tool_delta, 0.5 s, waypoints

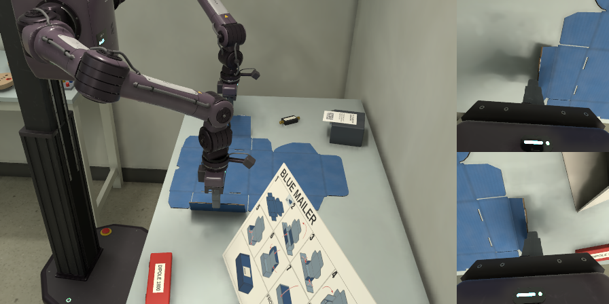R -33 826 1005, 0 100 -1, -8 -1 -100, 0. L 6 827 1519, 0 100 1, -7 1 -100, 0. Base. Camera 1702, 0 55 84, 100 0 0

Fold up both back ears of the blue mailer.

R573486497501500500501 L572514497499500500500 B500500500
